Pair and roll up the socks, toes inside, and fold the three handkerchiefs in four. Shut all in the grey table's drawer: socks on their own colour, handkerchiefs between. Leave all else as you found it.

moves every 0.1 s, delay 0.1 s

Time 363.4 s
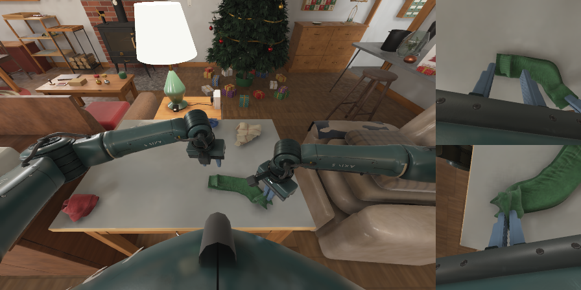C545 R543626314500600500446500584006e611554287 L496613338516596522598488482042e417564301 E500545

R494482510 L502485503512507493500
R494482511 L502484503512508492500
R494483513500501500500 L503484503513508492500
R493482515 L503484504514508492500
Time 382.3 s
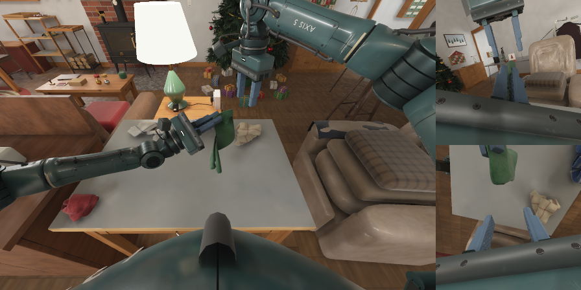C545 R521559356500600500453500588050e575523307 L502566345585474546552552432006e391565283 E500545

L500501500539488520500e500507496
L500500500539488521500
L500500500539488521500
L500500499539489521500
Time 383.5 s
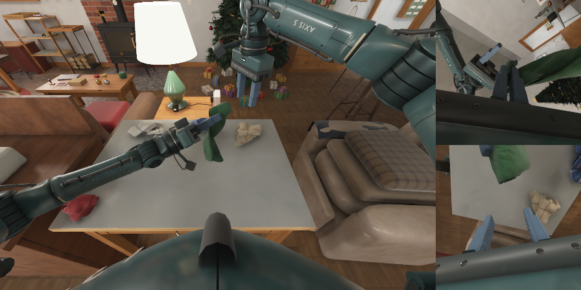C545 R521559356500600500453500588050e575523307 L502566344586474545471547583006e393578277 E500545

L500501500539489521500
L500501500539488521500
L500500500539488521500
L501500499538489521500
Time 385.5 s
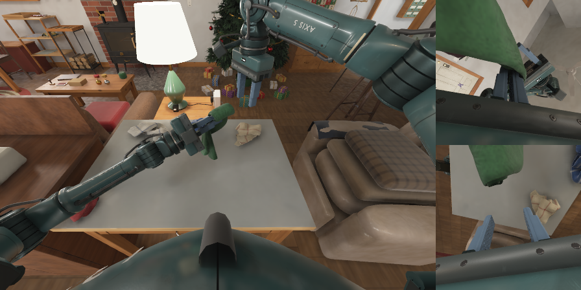C545 R521559356500600500453500588050e575523307 L502566344586475545457416534005e398587272 E500545

hold
hold
hold
L500500500512497506500
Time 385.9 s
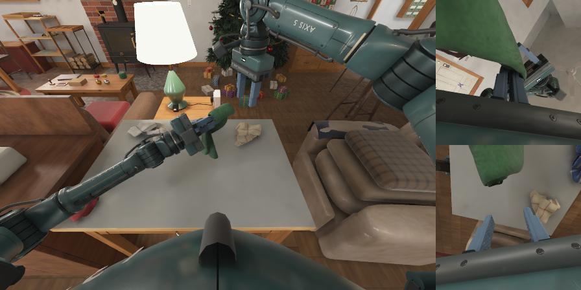C545 R521559356500600500453500588050e575523307 L502566345586475545457416534005e398587272 E500545

L500500500524493513500
L500500500534490519500
L500500500540488521500
L500500500537490519500
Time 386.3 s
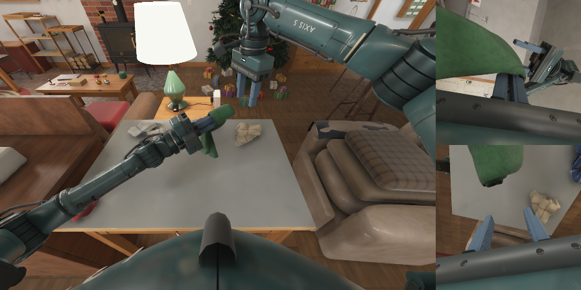C545 R521559356500600500453500588050e575523307 L502566344586475545479403485005e399589270 E500545

L500500500528492515500
L500500500516495509500
hold
hold
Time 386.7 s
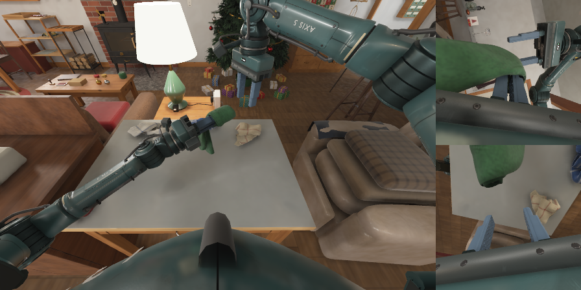C545 R521559356500600500453500588050e575523307 L502566345586475545496409458005e400591269 E500545

hold
hold
hold
L501500499
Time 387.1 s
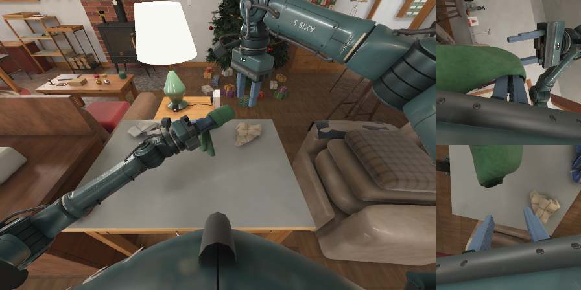C545 R521559356500600500453500588050e575523307 L502566345586475545495409459005e400591269 E500545

L504499498499501501500
L507499496499503502500
L508498494499504504500
L510499492498505505500e489477516
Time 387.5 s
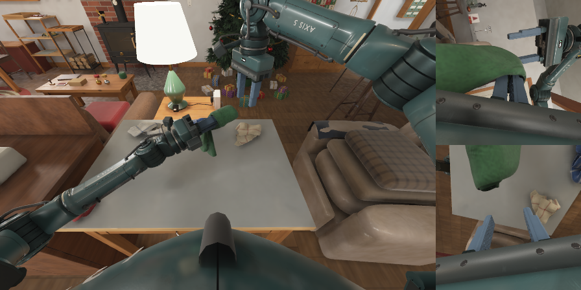C545 R521559356500600500453500588050e575523307 L504566343587477543496408460005e400589271 E500545

L511500491497505506500e488472518
L510503492497505507500e489470517
L508505491497505509500
L505508491497505510500
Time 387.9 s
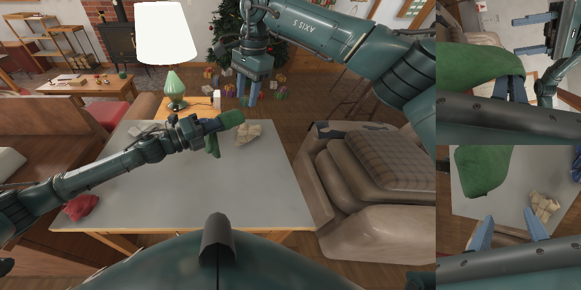C545 R521560356500600500453500588050e575523307 L509567339592490537504407464005e394575280 E500545

L501512492496504511500
L495515496496502512500
L487517499496500512500e487460507
L481518501496499512500
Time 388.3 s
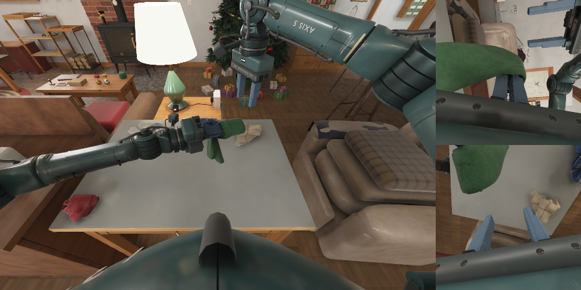C545 R521560356500600500453500588050e575523307 L508572337594505533516406469005e391564283 E500545

L476518504496497512500
L473517505495495511500
L471515506496494510500
L472512506496494509500
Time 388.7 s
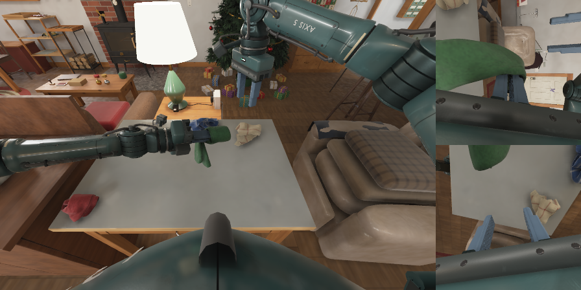C545 R521559356500600500453500588050e575523307 L497580338590523538533409477005e385549283 E500545

L476509506497494507500
L481506504498495505500
L487505502498497504500
L493503501499498502500
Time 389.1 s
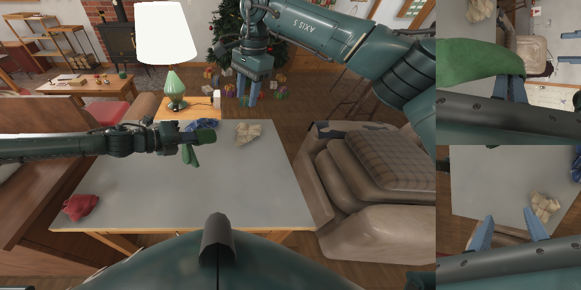C545 R521559356500600500453500588050e575523307 L487583340584533544543411483005e381540279 E500545

L498501501
hold
hold
hold
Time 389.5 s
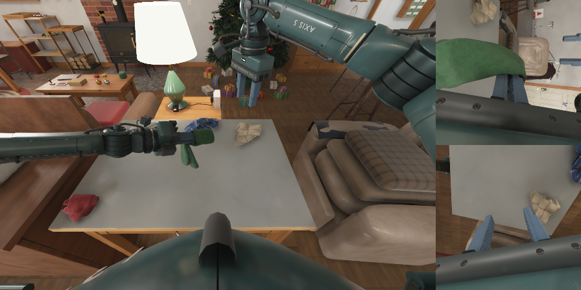C545 R521559356500600500453500588050e575523307 L486584341583534544545412484005e381539279 E500545

hold
L500500500509504505500
L500500500519508511500
L500500500528511516500
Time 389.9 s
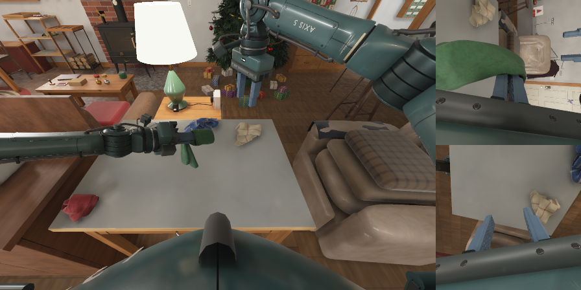C545 R521559356500600500453500588050e575523307 L486584341583534544548416474005e381539279 E500545

L500500500534514519500
L500500500536515520500
L500500500537515520500
L500500500537516520500
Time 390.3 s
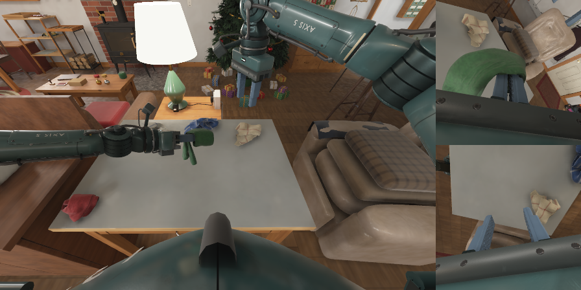C545 R521559356500600500453500588050e575523307 L486584341582535545556457430005e381538279 E500545

L500500500537516520500
L500500500536515519504
L500500500536515519500
L500500500537515520500
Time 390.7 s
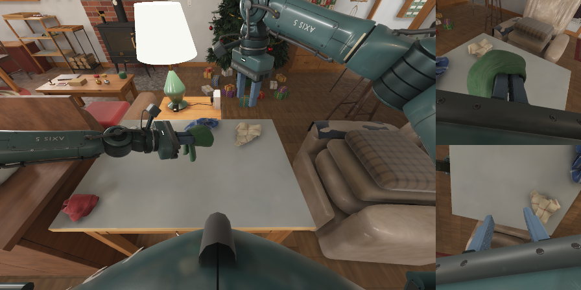C545 R521559356500600500453500588050e575523307 L486584341583534545541518411005e381539279 E500545

L500500500536515520500
L500500500530513516500
L500500500523510512500
L499500500513505507500
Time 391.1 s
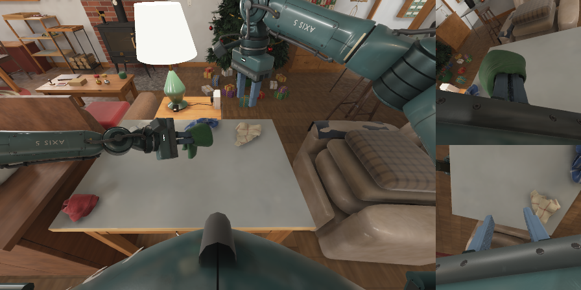C545 R521559356500600500453500588050e575523307 L486584341583534544512567426005e381539279 E500545

hold
hold
L500500500500500500500
hold
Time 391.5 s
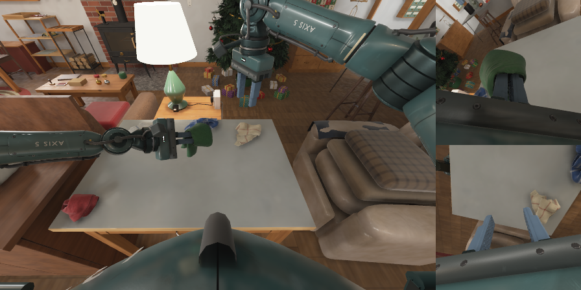C545 R521559356500600500453500588050e575523307 L486584341583534545507573432005e381539279 E500545

hold
hold
hold
hold
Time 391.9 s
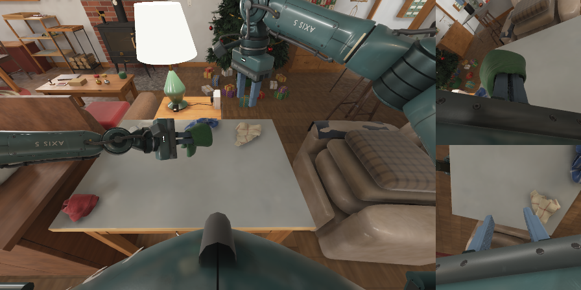C545 R521559356500600500453500588050e575523307 L486584341583534545507573432005e381539279 E500545

hold
hold
hold
L500501500
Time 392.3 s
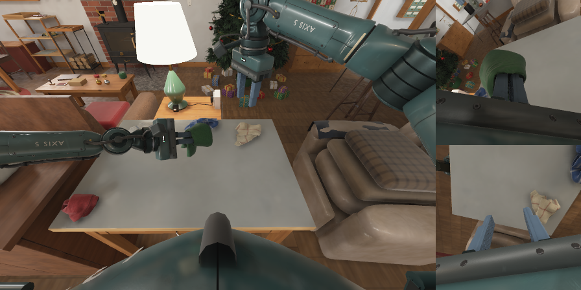C545 R521559356500600500453500588050e575523307 L486584341583534545507573432005e381539279 E500545

L499504498499500502500
L497510496498501504500
L494516494496501507500
L489521493495501509500
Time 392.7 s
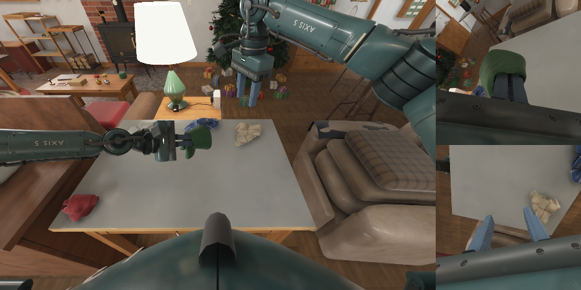C545 R521559356500600500453500588050e575523307 L485587340582538543504571430005e381537279 E500545

L485521493495500509500
L484519494496500509500
L487513496497500507500
L493507499
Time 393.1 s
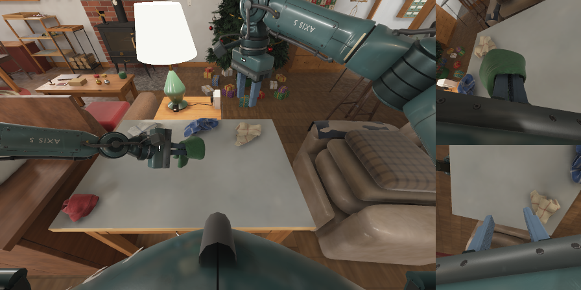C545 R521559356500600500453500588050e575523307 L479596337576552540494566425005e383528281 E500545

L497503500499499501500
L499500500
hold
hold
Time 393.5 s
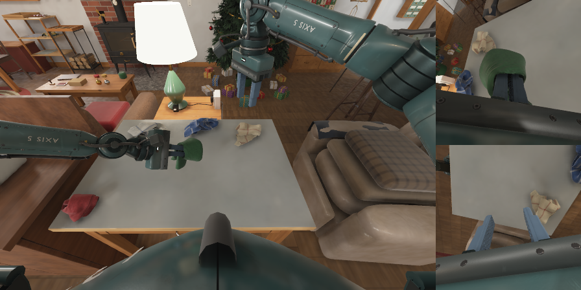C545 R521559356500600500453500588050e575523307 L478596337575553540494565424005e383527281 E500545

hold
hold
L500500500510507505500
L500500500520515511500
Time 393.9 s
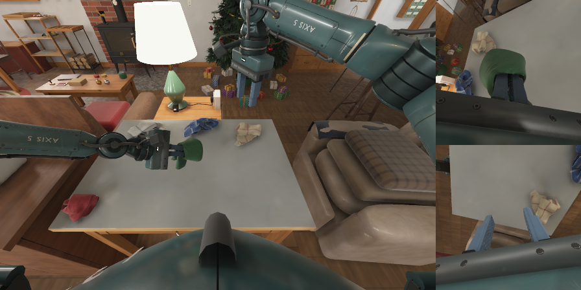C545 R521559356500600500453500588050e575523307 L478596337575553540493566426005e383527281 E500545

L500500500529521516500
L500500500534525519500
L500500500537526520500
L500500500536526520500
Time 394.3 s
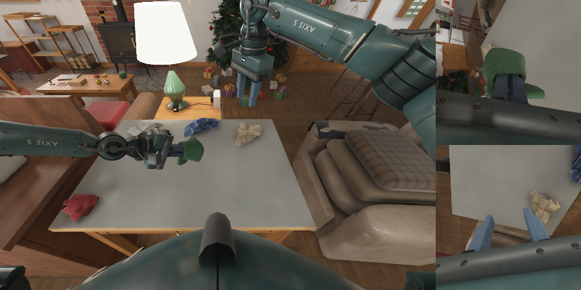C545 R521559356500600500453500588050e575523307 L478596337575553540456585470005e383527281 E500545

L500500500531522517500
L500500500524517513500e501497502
L500500500513509507500
L500500500504503503500e500499501
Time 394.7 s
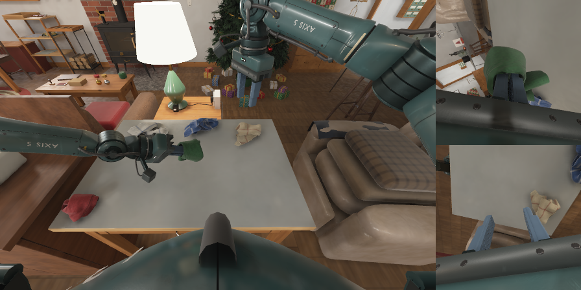C545 R521559356500600500453500588050e575523307 L478596337575553540436574521004e384525282 E500545

hold
hold
hold
hold
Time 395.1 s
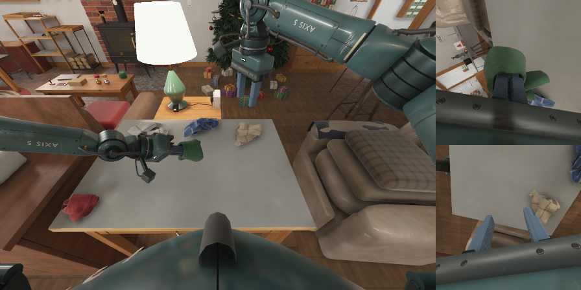C545 R521559356500600500453500588050e575523307 L478596337574554540435573523004e385524282 E500545

hold
hold
hold
L500500500501500500500
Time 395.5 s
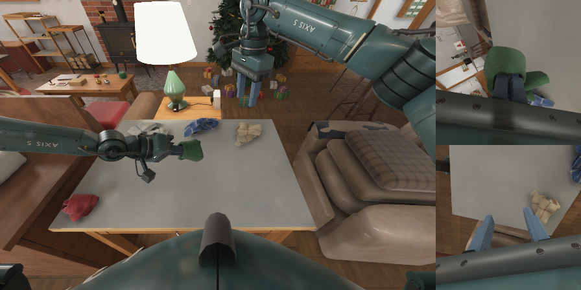C545 R521559356500600500453500588050e575523307 L478596337574554540435573522004e385524282 E500545

R502502499500501501540 L505501498500501500500e505495505
R505506497499501502540 L514505493500502500500e516488514
R509511495498501503540 L522509488499503500500
R511513493498502504534 L527511485499503500500
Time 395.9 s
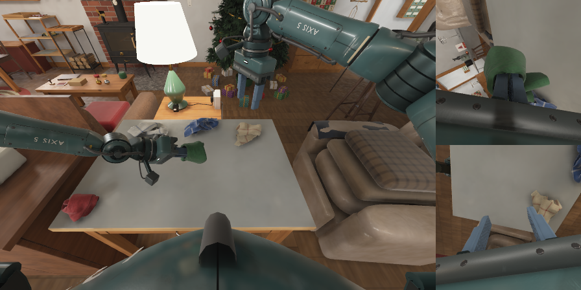C545 R523562355498600499454500589070e579525307 L483598334576554537436573524004e391520287 E500545

R513515492498502505500 L532512482499504499500e533492525
R514516491497502506500 L536513480498504499500e535499525
R515518491497502506500 L539514478498505500500e537503524
R516519491497503506500 L539515478498505500500e541504523
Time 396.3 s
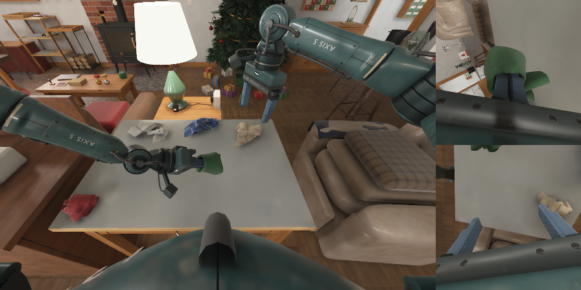C545 R528568351490599496456500590095e586529305 L496603327578554532438574525004e402518296 E500545

R516519490497503506500 L538515478498505499500
R515519489497503507500 L536515479498505499500
R515521489497503507500 L533516481498504499500
R514521490497502506500 L529516484499504500500
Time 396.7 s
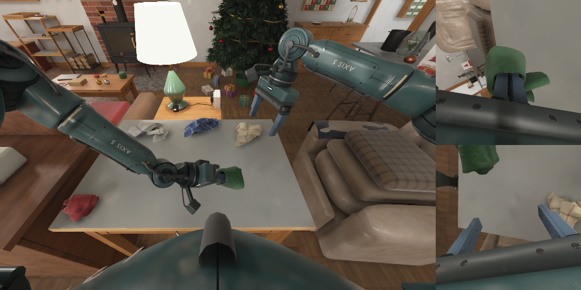C545 R535577347480598492460500592095e597536300 L512610317580554525440576527004e420521305 E500545

R512520490497502506500 L522515488499503500500
R510520490497503505500 L515514492
R509520490498503505500 L509514495500501499500
R506519492498502504500 L503514499500501500500
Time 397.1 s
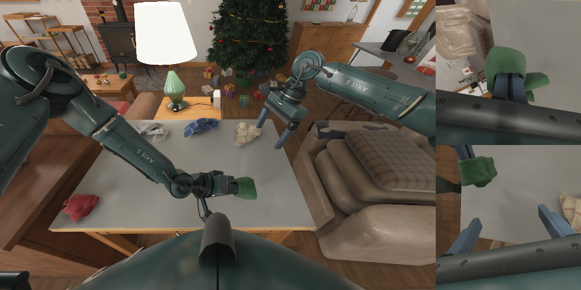C545 R540586343472595489464500593095e605542294 L521617313581554522442576528004e431527308 E500545

R503518492498502504500 L499514501
R500518492499502503500 L498514503
R499518493499502503500 L498513504
R497519493499502503500 L499512505
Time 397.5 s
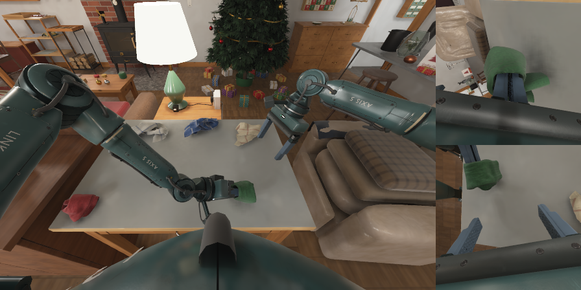C545 R541594339466593488467500594095e609547290 L521623313581554521442576529004e432533309 E500545

R496520493499502503500 L499510506
R496520493499502503500 L498509507
R495520492499502503500 L498509507
R494519492499502503500 L498508508
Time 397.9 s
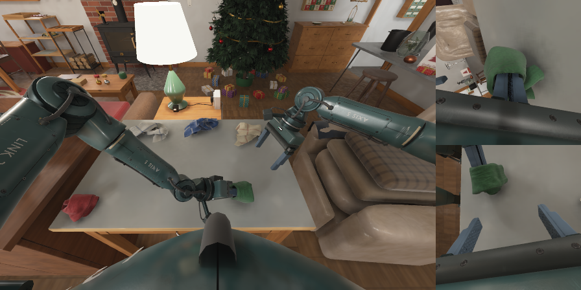C545 R539603336461591488470500595095e611552287 L520628316581554521442576529004e430539309 E500545

R494519493499502502500 L497507509
R495519494500502502500 L497506509
R494518494500502502500 L498505510
R494516495500502502500 L498504509
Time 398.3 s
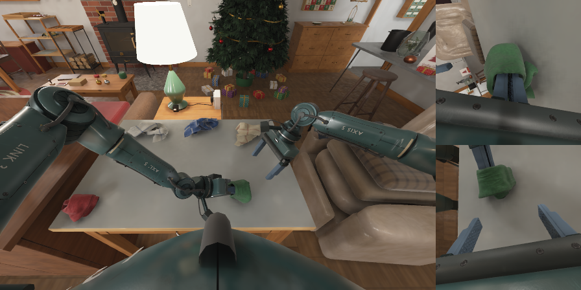C545 R537611334458590488473500596095e612555286 L520630320581554521442576529004e428542309 E500545

R494515495499501502500 L497502509
R495513495499501502500 L497502509e490509497
R496511496 L498502509e488511496
R498509497500501501500 L498502508e489510496
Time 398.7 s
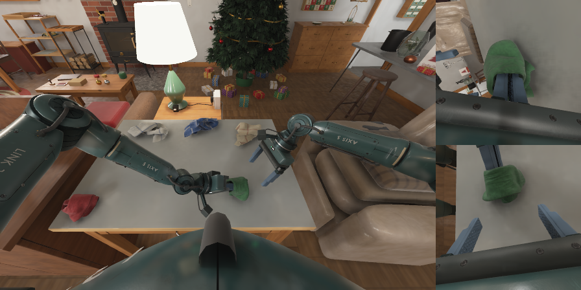C545 R534617331455589488475500597095e611559285 L518631324581554521442576529004e424546307 E500545

R498507498 L498501505e492507497
Le497502499
hold
hold
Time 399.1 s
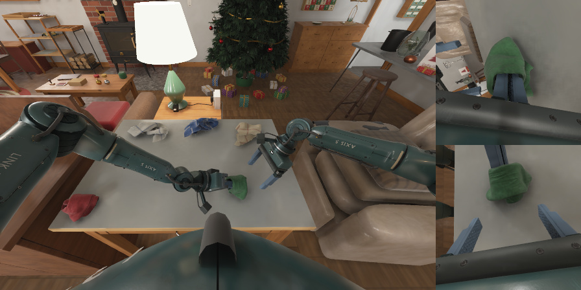C545 R534619331455588488475500597095e611560284 L518632326581554521442576529004e422548306 E500545

hold
R497503499500500500515
R494507498
R492510498
R491511498
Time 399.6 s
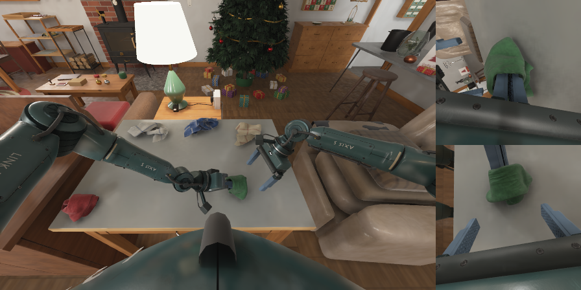C545 R532621330455588488475500597110e610561285 L518632326581554521442576529004e422548306 E500545

R490512498e494503504
R489513498
R488513498
R489514497
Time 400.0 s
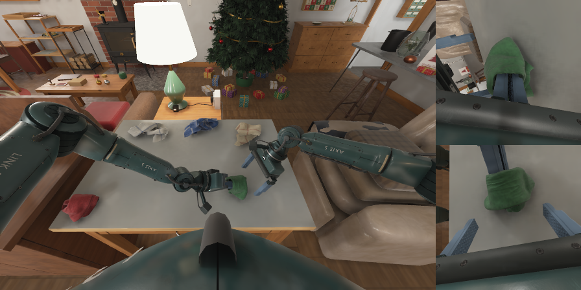C545 R528627329455588488475500597110e607564287 L518632326581554521442576529004e422548306 E500545

R489513497
R489513497
R490511498
R492510498
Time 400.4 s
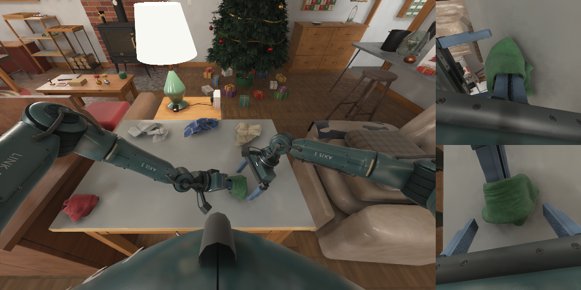C545 R523632328455588488476500597110e604566288 L518632326581554521442576529004e422548306 E500545

R494508498
R495506499
R497503500
hold
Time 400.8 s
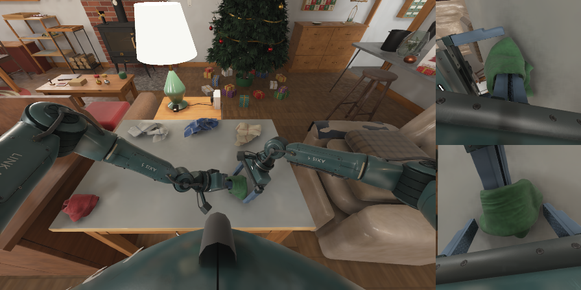C545 R520635328455588488476500597110e602568289 L518632326581554521442576529004e422548306 E500545

R500500500
hold
R500500500500500500495
hold
R500500500500500500495
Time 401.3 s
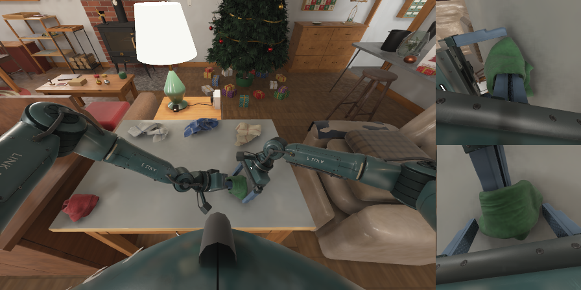C545 R520636328455588488476500597105e602568289 L518632326581554521442576529004e422548306 E500545

R500500500500500500495
R500500500500500500495
R500500500500500500495
R500500500500500500495
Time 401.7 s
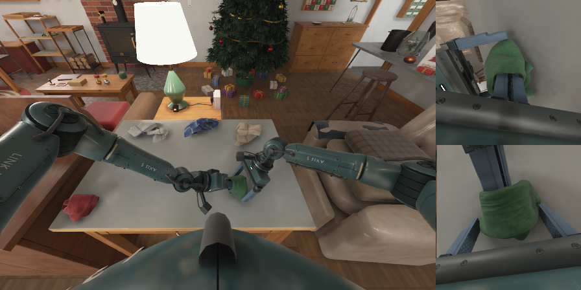C545 R520636328455588488476500597095e602568289 L518632326581554521442576529004e422548306 E500545

R500500500500500500495
R500500500500500500495
R500500500500500500495
R500500500500500500495
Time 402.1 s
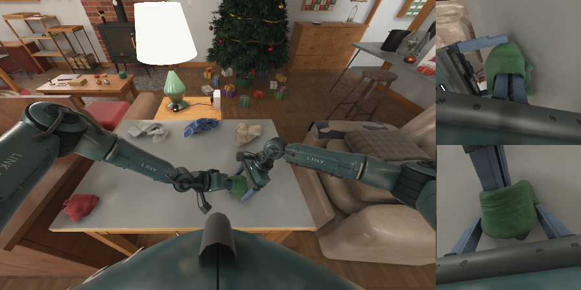C545 R520636328455588488476500597085e602568289 L518632326581554521442576529004e422548306 E500545

R500500500500500500495
R500500500500500500495
R500500500500500500495
R500500500500500500495
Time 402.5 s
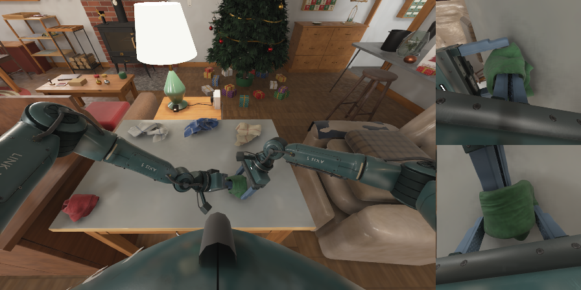C545 R520636328455588488476500597075e602568289 L518632326581554521442576529004e422548306 E500545

R500500500500500500495
R500500500500500500495
R500500500500500500495
R500500500500500500495
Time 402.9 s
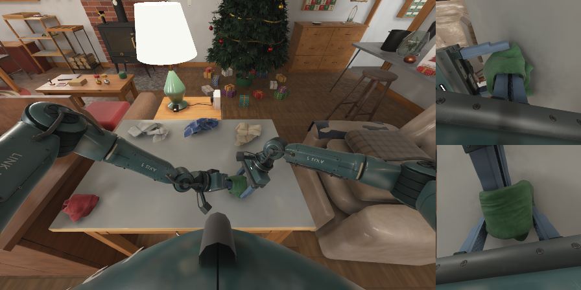C545 R520636328455588488476500597065e602568289 L518632326581554521442576529004e422548306 E500545

R500500500500500500495
R500500500500500500495
R500500500500500500495
R500500500500500500495
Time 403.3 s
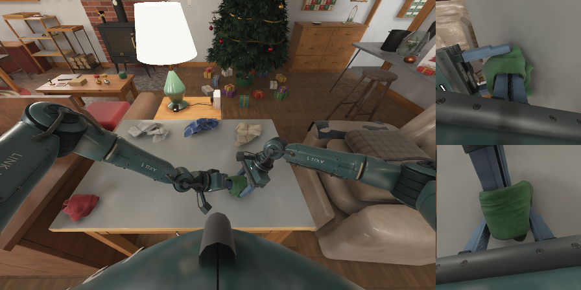C545 R520636328455588488476500597055e602568289 L518632326581554521442576529004e422548306 E500545

R500500500500500500495
R500500500500500500495
R500500500500500500495
R500500500500500500495
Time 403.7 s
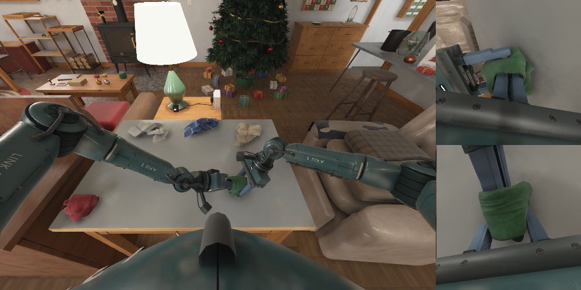C545 R520636328455588489476500597046e602568289 L518632326581554521442576529004e422548306 E500545

R500500499500500500495
R500500499500500500495
R500501499500500500495
R500501499500500500495
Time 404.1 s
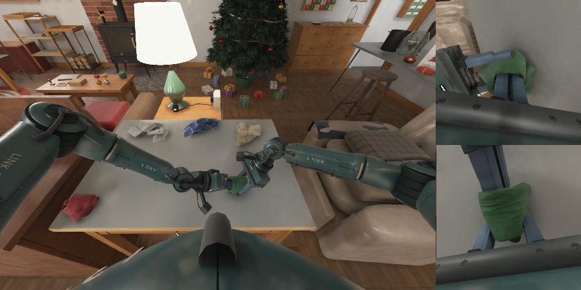C545 R520636328455588489476500597037e602568289 L518632325582554521442576529004e422548306 E500545

R500500499500500500495
R500500499499500500495
R500500499499500500495
hold
